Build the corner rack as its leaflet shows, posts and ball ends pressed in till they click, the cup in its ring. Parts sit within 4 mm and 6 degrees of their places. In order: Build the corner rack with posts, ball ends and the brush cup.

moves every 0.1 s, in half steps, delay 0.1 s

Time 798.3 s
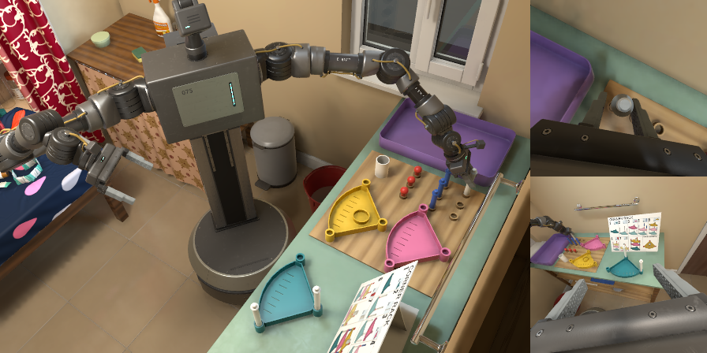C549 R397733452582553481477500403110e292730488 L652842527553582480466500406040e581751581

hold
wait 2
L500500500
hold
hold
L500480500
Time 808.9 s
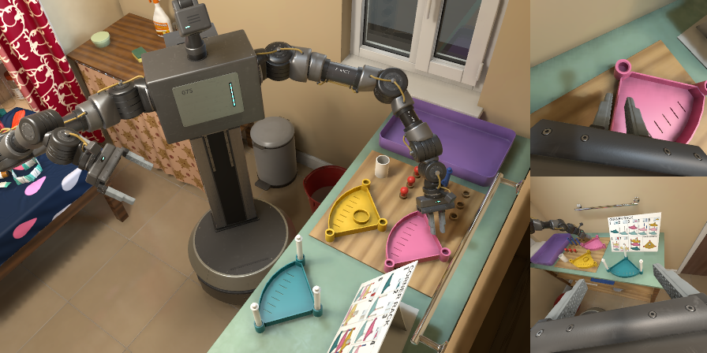C549 R397733452582553481477500403110e292730488 L611850479509581443401500483022e577759565

L501542487
L501534492
L500520493
L500508497
hold
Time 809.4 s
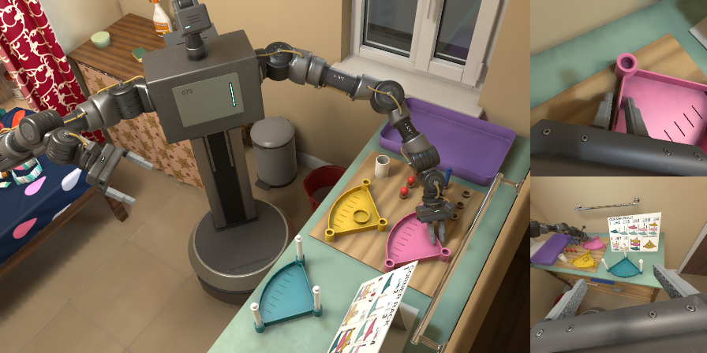C549 R397733452582553481477500403110e292730488 L612859477510581443402500483022e574766559

L501500502
L501500502500498500478
hold
L498500501500500500500
hold
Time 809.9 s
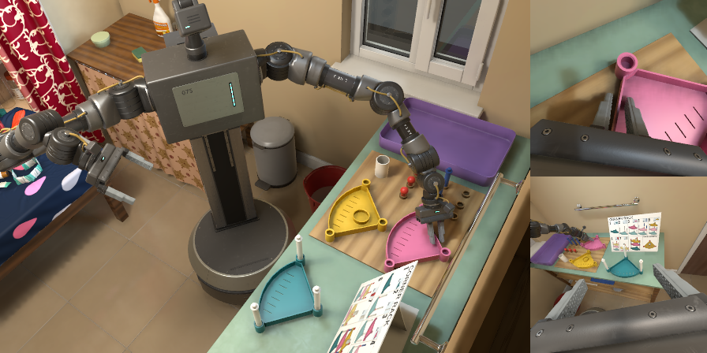C549 R397733452582553481477500403110e292730488 L612859476511581443402500482015e574766559

L500500500
hold
hold
hold
L500480500
L497458500
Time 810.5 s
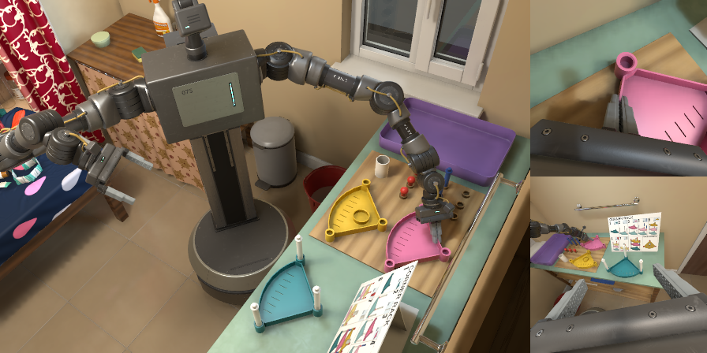C549 R397733452582553481477500403110e292730488 L612859476511581443402500482003e574766559

L485434493
L468420488
L447414481
L434420475501498502500
L424426468e506456501
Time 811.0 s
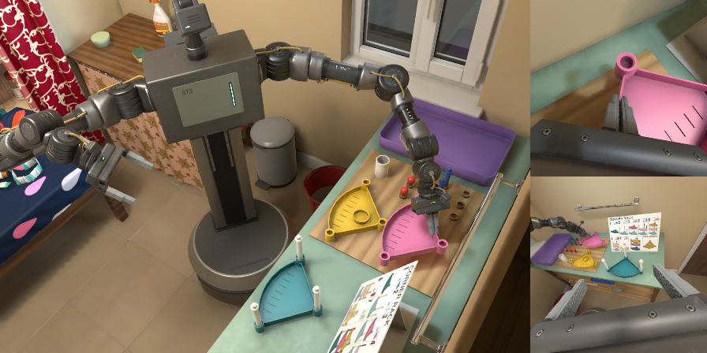C549 R397733452582553481477500403110e292730488 L604841474511581443402501482003e578755565

L420432466
L416436466
L413440466500498503500
L412444464
L410446462500498500500
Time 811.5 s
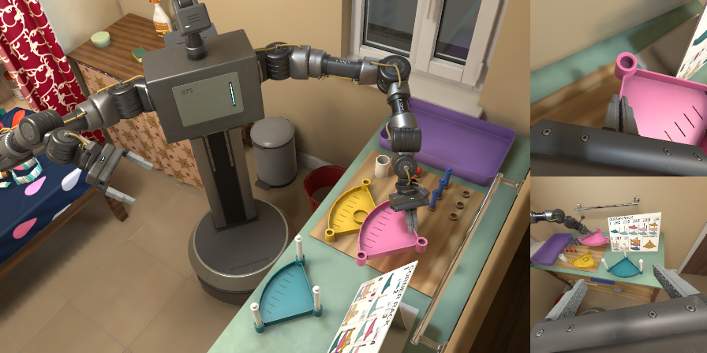C549 R397733452582553481477500403110e292730488 L583824465512581443402500480003e578746564

L409448464500498500500e488472455
L409450464
L406454463
L406458463501498502500
L405460461
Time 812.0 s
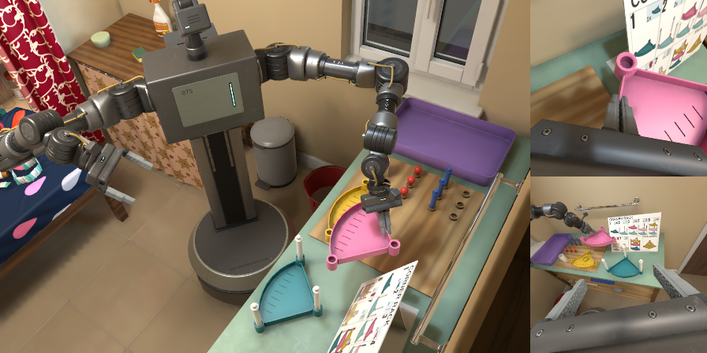C549 R397733452582553481477500403110e292730488 L559812456513581443402501479003e574740552

L405464461
L402468461500498500500e455474424
L402472461e448474422
L399480460e443478425
L399486460
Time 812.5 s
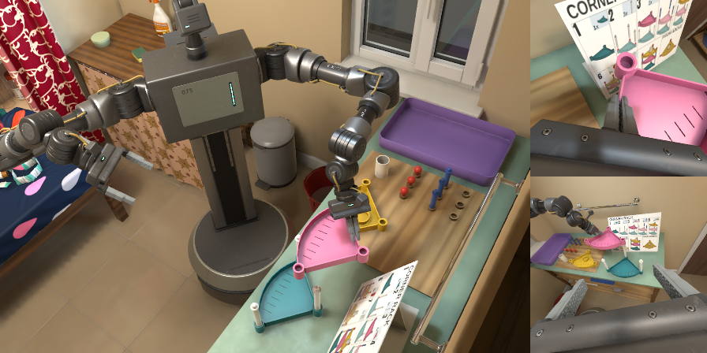C549 R397733452582553481477500403110e292730488 L534804445514581443403501477003e564734533

L399498460501498502500
L399510460
L404532464
L417546468498500501500
L441554478
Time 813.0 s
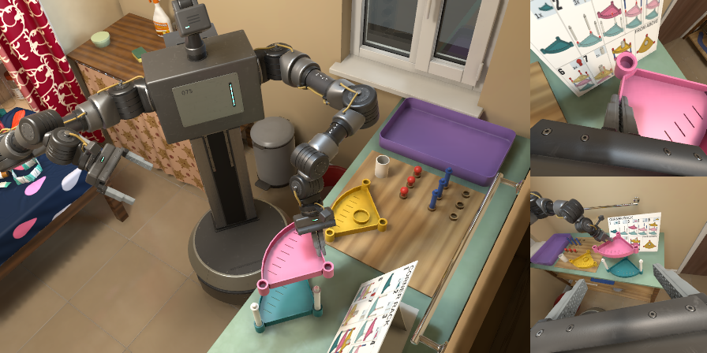C549 R397733452582553481477500403110e292730488 L509807435515582444403501476003e546734514

L468552488
L488540496
L497524500
L498510501
hold
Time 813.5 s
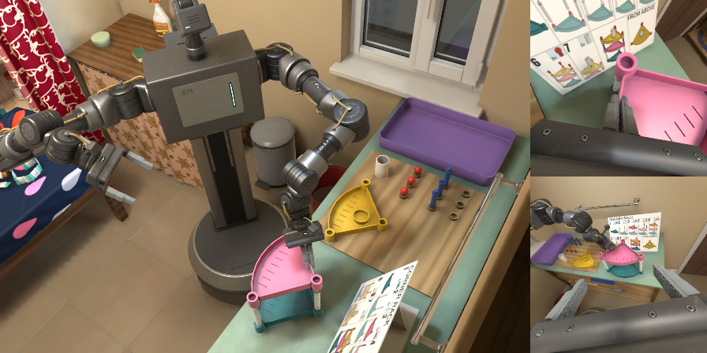C549 R397733452582553481477500403110e292730488 L503817433514581444403500476003e539742509

hold
hold
hold
L501502502498498501500
L501508502
L501516502e500504500
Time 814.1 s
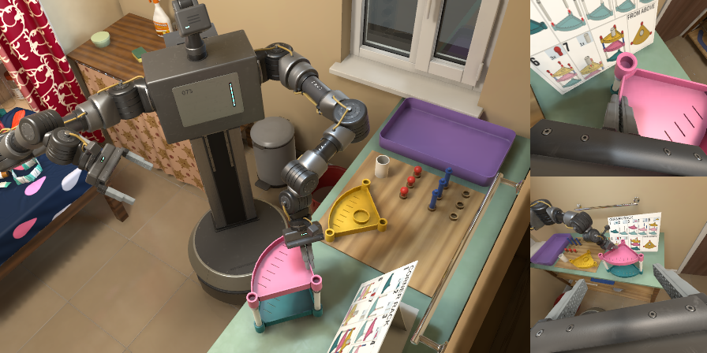C549 R397733452582553481477500403110e292730488 L503818433514581443403500475003e539743509

L500520500
L500516500
L501514502
L500510500
L500508500
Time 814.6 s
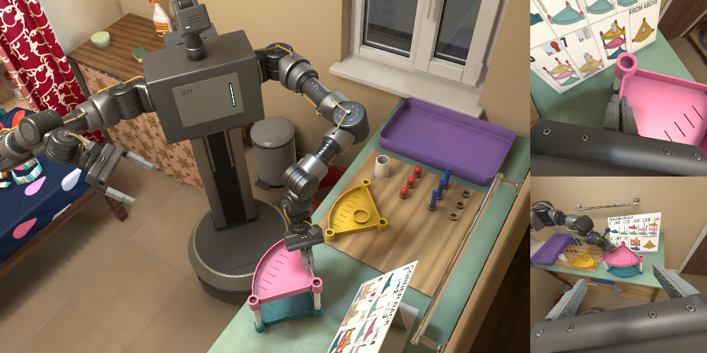C549 R397733452582553481477500403110e292730488 L503822433514581443403500475003e538745509

hold
hold
L500498500
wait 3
L500500500500500500519
hold
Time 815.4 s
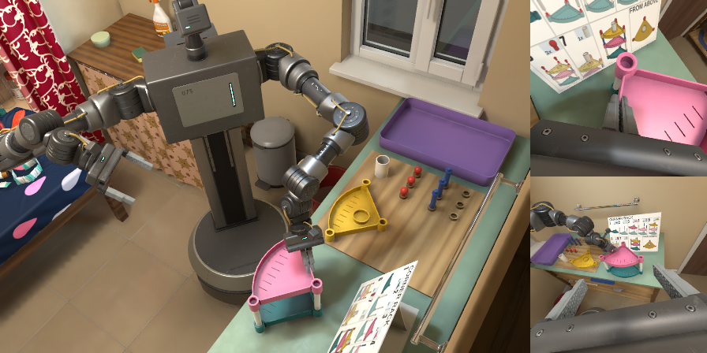C549 R397733452582553481477500403110e292730488 L503823433514581443403500475003e538745509

hold
hold
hold
hold
L500482503
L502460506500498500500
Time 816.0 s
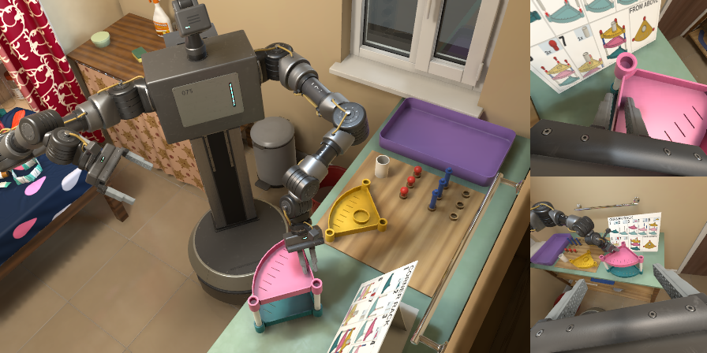C549 R397733452582553481477500403110e292730488 L503823433514581443403500475022e538745509

L512434514500496500500
L524424524500494500500
L546426541500490500500
L567438554500488500500
L581454563500486500500e557452553
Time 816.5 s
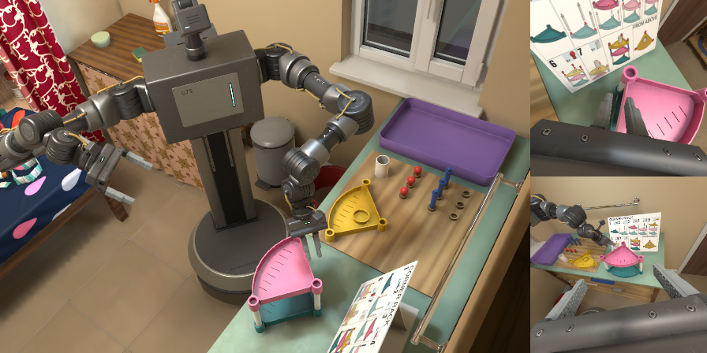C549 R396733452582553481477500403110e292730488 L509806439517581444405500470022e546734515

L587466566502484499500e556450559
L590476569502484499500e552458561
L590484569502482499500e550458565
L591490571500480500500e550470568
L592494570500480500500e552490571
